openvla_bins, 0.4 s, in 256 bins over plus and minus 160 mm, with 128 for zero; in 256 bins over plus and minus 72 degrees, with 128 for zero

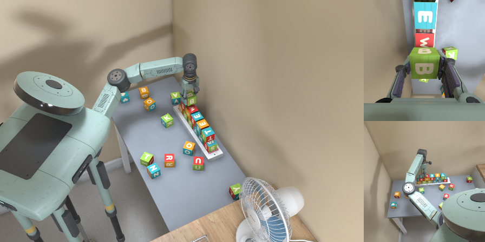R 42 -122 2010, 1 66 75, -89 35 -29, 50. Camera 1620, -1 -66 -75

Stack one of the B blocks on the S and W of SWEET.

128 132 136 128 129 129 89
